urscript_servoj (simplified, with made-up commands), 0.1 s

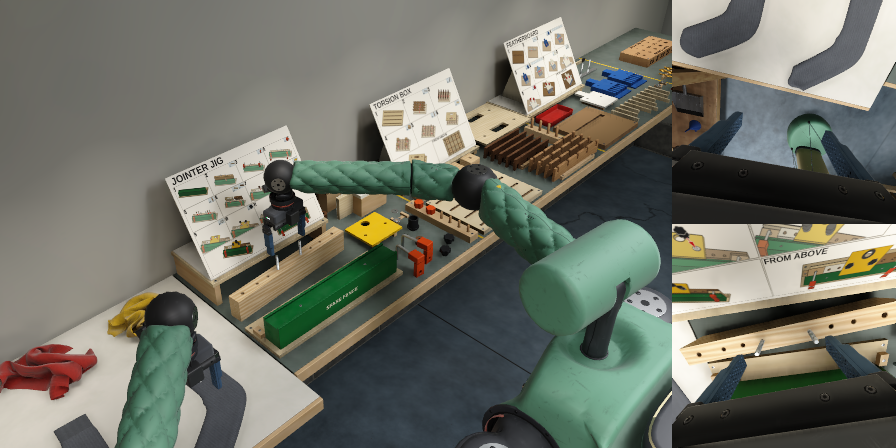R joints 93 23 -91 65 92 -90 38, 987 -107 145, 0 0 -100, 8 -100 0, 110. L joints 102 78 -85 121 101 -103 45, 599 450 273, 0 0 -100, 0 -100 0, 110. Torso joints 632. Base. Camera -220 821 1264, 60 -56 -58, -69 -72 -3
right: servoj([1.6163, 0.3992, -1.5941, 1.1377, 1.6085, -1.5775, 0.6629])
right: rq_move(0)
left: servoj([1.7836, 1.3547, -1.4792, 2.1147, 1.7603, -1.7985, 0.7846])
left: rq_move(0)
set_torso([0.632])
set_base([0.000, 0.000, 0.0000])

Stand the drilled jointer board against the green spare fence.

right: servoj([1.6149, 0.3997, -1.5942, 1.1374, 1.6077, -1.5764, 0.6621])
set_base([0.000, 0.000, 0.0006])
